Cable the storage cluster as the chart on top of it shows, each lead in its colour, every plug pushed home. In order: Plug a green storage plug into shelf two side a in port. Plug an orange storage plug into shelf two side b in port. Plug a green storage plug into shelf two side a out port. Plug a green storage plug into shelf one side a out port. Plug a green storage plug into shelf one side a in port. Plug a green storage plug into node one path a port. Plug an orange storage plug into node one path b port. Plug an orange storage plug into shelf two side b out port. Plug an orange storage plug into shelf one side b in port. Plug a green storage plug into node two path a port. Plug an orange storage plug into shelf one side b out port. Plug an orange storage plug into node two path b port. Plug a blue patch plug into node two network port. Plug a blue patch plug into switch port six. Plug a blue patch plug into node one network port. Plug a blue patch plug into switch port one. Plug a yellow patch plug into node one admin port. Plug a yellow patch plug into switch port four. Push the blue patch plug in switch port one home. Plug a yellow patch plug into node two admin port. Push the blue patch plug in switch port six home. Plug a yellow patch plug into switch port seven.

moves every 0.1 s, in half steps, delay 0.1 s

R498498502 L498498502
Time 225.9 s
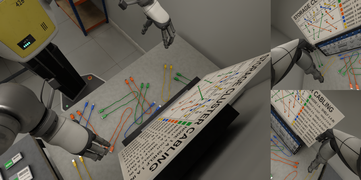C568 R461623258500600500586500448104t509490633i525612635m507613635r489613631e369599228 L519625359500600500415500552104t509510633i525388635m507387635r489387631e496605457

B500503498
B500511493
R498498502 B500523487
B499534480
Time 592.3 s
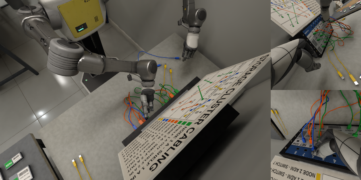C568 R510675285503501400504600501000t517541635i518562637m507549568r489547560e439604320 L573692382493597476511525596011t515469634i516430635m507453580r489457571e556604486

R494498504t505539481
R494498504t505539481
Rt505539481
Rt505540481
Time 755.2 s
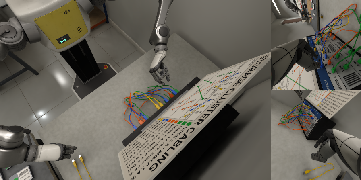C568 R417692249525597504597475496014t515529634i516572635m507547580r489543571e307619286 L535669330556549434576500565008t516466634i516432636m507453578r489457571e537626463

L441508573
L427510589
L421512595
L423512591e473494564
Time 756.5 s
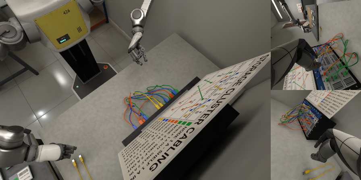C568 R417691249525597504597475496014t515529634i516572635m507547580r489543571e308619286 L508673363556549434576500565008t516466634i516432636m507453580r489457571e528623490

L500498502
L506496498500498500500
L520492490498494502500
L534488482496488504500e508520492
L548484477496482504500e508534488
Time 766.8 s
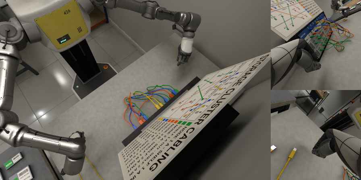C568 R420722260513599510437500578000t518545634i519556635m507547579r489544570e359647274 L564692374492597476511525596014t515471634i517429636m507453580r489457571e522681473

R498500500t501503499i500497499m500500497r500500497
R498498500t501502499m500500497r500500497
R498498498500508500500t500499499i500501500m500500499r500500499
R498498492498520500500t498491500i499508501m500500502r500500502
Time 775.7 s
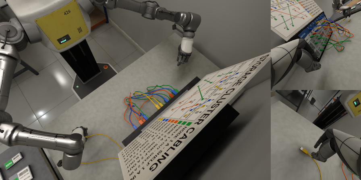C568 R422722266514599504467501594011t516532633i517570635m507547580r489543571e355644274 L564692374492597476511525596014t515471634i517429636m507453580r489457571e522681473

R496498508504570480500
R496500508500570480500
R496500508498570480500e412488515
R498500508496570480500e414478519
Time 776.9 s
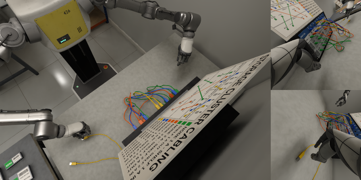C568 R423722268525589462583501556014t515529634i516572635m507547580r489543572e313637282 L564692374492597476511525596014t515471634i517429636m507453580r489457571e522681473

R504502510486552492500e475630540
R506502508482564492500e495648546
R508500508480570494500
R508498506478572496500
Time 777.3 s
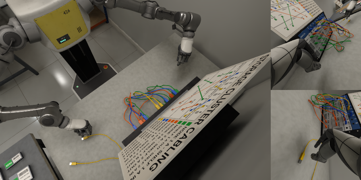C568 R424722269509584446598501518014t515529634i516572635m507547580r489543572e308663290 L564692374492597476511525596014t515471634i517429636m507453580r489457571e522681473

R510498508478572498500
R510500508480570502500
R510500508482566506500
R508498506484556506500
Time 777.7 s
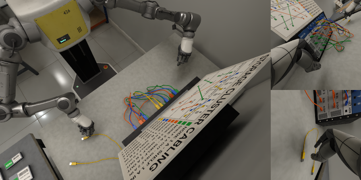C568 R425722269479576439594500467014t515529634i516572635m507547580r489543572e322688297 L564692374492597476511525596014t515471634i517429636m507453580r489457571e522681472

R506498506488540506500
R502500504492526504500
R500498502
R498498502498504502500
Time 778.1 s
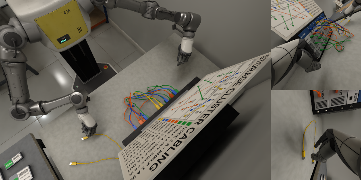C568 R425722270460571442582499443014t515529634i516572635m507547580r489543572e338699301 L564692374492597476511525596014t515471634i517429636m507453580r489457571e522681472

hold
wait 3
R498500500
R498500498
hold
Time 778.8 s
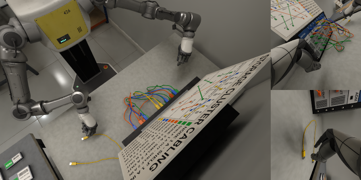C568 R425722270459571442582500443014t515529634i516572635m507547580r489543572e340699301 L564692374492597476511525596014t515471634i517429636m507453580r489457571e522681473

hold
R498498498500510500500e518500498
R500498496500524500500e536508501
R502498490500538500500
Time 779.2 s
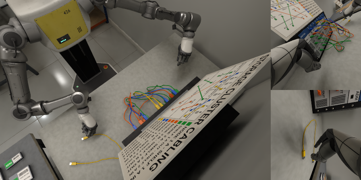C568 R425722270458571443580500440014t515529634i516572635m507547580r489543572e341699301 L564692374492597476511525596014t515471634i517429636m507453580r489457571e522681473

R504498486500550498500
R506498486500554498500e587532535
R504496486498550500500e597562581
R500498490500540502500e585562591
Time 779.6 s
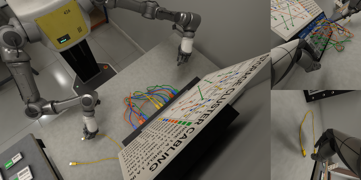C568 R425722268442571461556500417014t515529634i516572635m507547580r489543572e355704305 L564692374492597476511525596014t515471634i517429636m507453580r489457571e522681473

R496502496500528502500e561538565
R496500498
R496500500498504500500
hold
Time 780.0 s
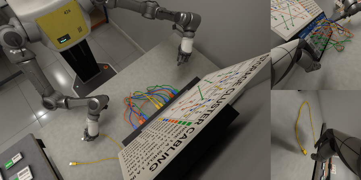C568 R425722267435571474537500407014t515529634i516572635m507547580r489543572e368713319 L564692374492597476511525596014t515471634i517429636m507453580r489457571e522681473

R498498500
hold
hold
R490516496e500512520
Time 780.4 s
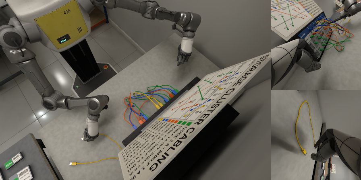C568 R425722267435571474536500407014t515529634i516572635m507547580r489543572e368713319 L564692374492597476511525596014t515471634i517429636m507453580r489457571e522681473

R480534492500502500500e497524538
R474550492e493528548
R474556492498502502500e493528550
R482548494498502502500e495520536
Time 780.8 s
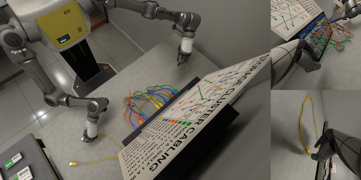C568 R422730265434571475535500406014t515529634i516572635m507547580r489543572e367717325 L564692374492597476511525596014t515471634i517429636m507453580r489457571e522681473

R492536498
R496520500
hold
hold
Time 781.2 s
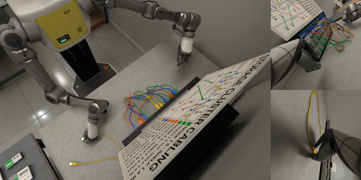C568 R420737265433570475534499406014t515529634i516572635m507547580r489543572e366720331 L564692374492597476511525596014t515471634i517429636m507453580r489457571e522681473

Rt500503500i500496500
Rt501504500i501495500
hold
Rt501504500i501493500
Rt501504500
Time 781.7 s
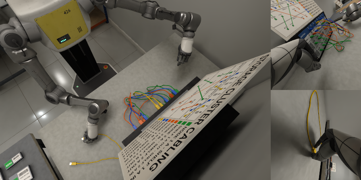C568 R420737265433570475535499406011t515531634i516571636m507547580r489543572e366720331 L564692374492597476511525596014t515471634i517429636m507453580r489457571e522681472

Ri501492499
Rt501504500i502490499
Rt501504500i502490499
Rt501504500i502490499
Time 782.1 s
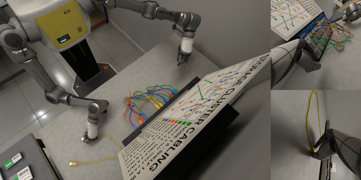C568 R420736265433570475535499406007t516535634i516568637m507547580r489543572e366720331 L564692374492597476511525596014t515471634i517429636m507453580r489457571e522681472

Rt501504500i502488498
Rt501505500i502488498
hold
Rt501506498i502488496r500500499
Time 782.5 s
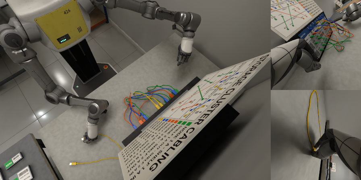C568 R420736265433570475535499406002t516537635i517564637m507547580r489543572e366720330 L564692374492597476511525596014t515471634i517429636m507453580r489457571e522681472

Rt502516494i504478492m500500497r500500497
Rt503525489i506469486
Rt503527488i506468485m500500496r500500497
R496498502t503526489i507467485m500500497r500500497
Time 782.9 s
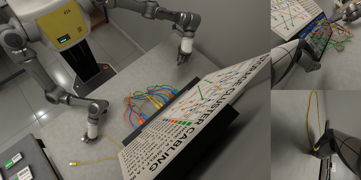C568 R420736264433570475535499406000t517540634i517563637m507547577r489543569e366720330 L564692374492597476511525596014t515471634i517429636m507453580r489457571e522681472

R496484502t502525490i506467485m500500497r500500497
R496472500t502526489m500500497r500500497
R498468500t502519493i505475490m500500497r500501497
R498478500t501512496i502483494m500500497r500501497
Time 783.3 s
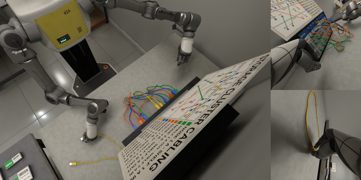C568 R420733265433570475535500406000t517539634i517562637m507547574r489543565e366720330 L564692374492597476511525596014t515471634i517429636m507453580r489457571e522681472

R498490500t501512496m500500497r500501497
Rt501513496m500500497r500501497
Rt501514496m500500497
hold
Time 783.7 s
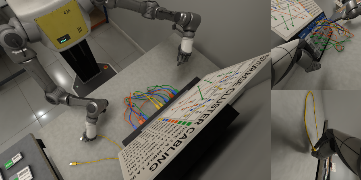C568 R420731265433570475535500406001t516537634i517562637m507547570r489545561e367719329 L564692374492597476511525596014t515471634i517429636m507453580r489457571e522681473

R498488502t502517494i504480493m500501498r500502499
R498470502t502518494
R506454504500492498500t502518494m500501499
R522448510500478498500t502518494e510498500
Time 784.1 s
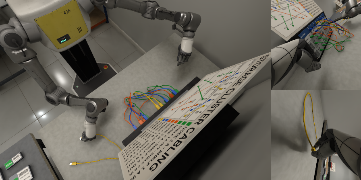C568 R420727265434571475535500406001t516538634i520562637m507548568r489547560e368719329 L564692374492597476511525596014t515471634i517429636m507453580r489457571e522681473

R536444515500460500500t502518494e510500506
R550438521500444500500
R558434523498436500500t503519493i501478491
R560434523498432500500t504523491i502474489
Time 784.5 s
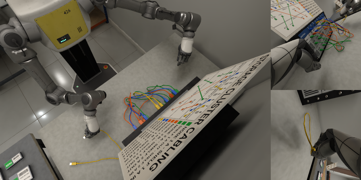C568 R430714268446571454564499423001t516538634i520562637m507548568r489547560e368718328 L564692374492597476511525596014t515471634i517429636m507453580r489457571e522681473

R560436523498432500500t504526490i502471487
R560436523498432498500t505529488i504468485
R560434521500430498500t506533485i507466483
R560434521500430498500t506536483i508463481e491466444
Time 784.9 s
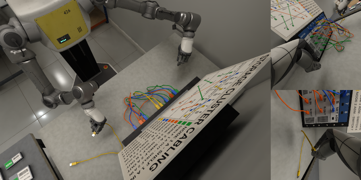C568 R445700272475570433593499464001t516538634i517562637m507548568r489547560e366715322 L564692374492597476511525596014t515471634i517429636m507453580r489457571e522681472

R558438519500430498500t506536483
R558446517500430498500t506535483
R558454517500430498500t506535483
R560466515500430498500t506535483
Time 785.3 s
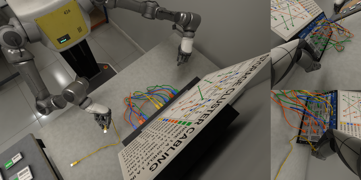C568 R461688276512569428599499515000t517539634i517562637m507548568r489547560e365708310 L564692374492597476511525596014t515471634i517429636m507453580r489457571e522681472

R558476513502434496500t506534484i508462480
R552484509502438496500t506534484
R548488497502450498500e505458462
R548494477502468498500
